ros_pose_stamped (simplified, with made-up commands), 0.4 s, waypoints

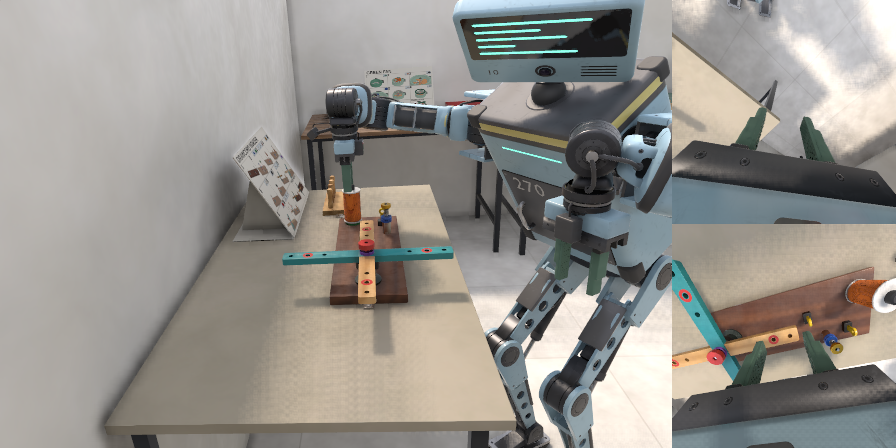R 474 -317 212, 0 1 -100, -53 -85 -1, 52. L 414 332 211, 0 1 -100, 0 100 1, 48. Base. Camera 1037 789 617, -39 -84 -38, -89 45 -7
right_pose: {position: {x: 0.4743, y: -0.3170, z: 0.2122}, orientation: {x: -0.961, y: 0.275, z: 0.003, w: 0.006}}
right_gripper: {position: 0.0517}
left_pose: {position: {x: 0.4140, y: 0.3316, z: 0.2114}, orientation: {x: 0.002, y: 1.000, z: 0.003, w: 0.000}}
left_gripper: {position: 0.0483}
base: {forward: 0.0000, left: 0.0000, turn_left: 0.000}

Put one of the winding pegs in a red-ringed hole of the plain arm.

right_pose: {position: {x: 0.4340, y: -0.4513, z: 0.2101}, orientation: {x: -0.996, y: 0.093, z: 0.002, w: 0.007}}
left_pose: {position: {x: 0.4141, y: 0.3316, z: 0.2114}, orientation: {x: 0.002, y: 1.000, z: 0.003, w: 0.000}}
base: {forward: 0.0001, left: 0.0002, turn_left: 0.000}
